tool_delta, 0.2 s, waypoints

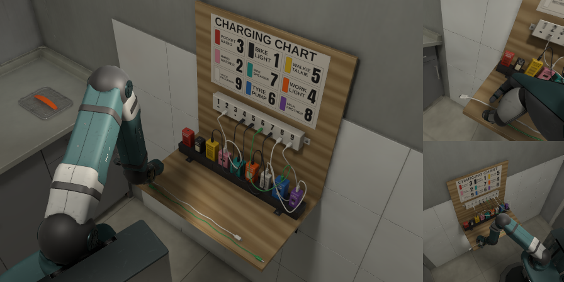R -226 1097 1010, -31 92 24, 63 1 77, 11, tips 15 28 124, 15 65 126, 6 43 74. Base. Camera 1989, 0 67 74, 100 0 0

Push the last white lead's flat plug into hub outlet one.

R531508517500504498501t500500501i500500500m500500500 B500500500
